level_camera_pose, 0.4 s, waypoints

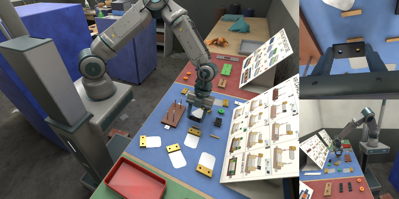R 189 531 466, -13 97 -23, 84 -1 -54, 55. Base. Camera 588, -4 66 75, 100 5 0
R547633367487597477584499446055 B500500500

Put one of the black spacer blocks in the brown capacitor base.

R526616371508600500587493450043
